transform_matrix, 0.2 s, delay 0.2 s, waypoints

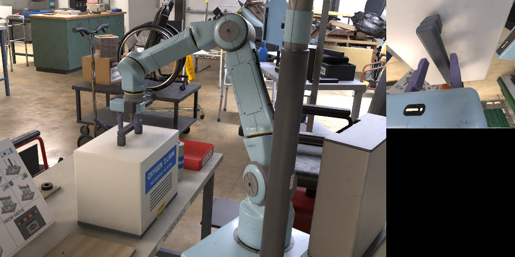R 524 51 295, -1 0 -100, -93 -36 1, 45. Base. Camera -419 925 735, 59 -74 -32, -77 -64 4
matrix: 0.357 -0.934 -0.010 0.524 -0.934 -0.357 -0.002 0.051 -0.002 0.010 -1.000 0.295; gripper: 0.045
base: 0.000 0.000 0.000

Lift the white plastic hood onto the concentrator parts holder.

gripper: 0.005
base: 0.000 0.001 0.000
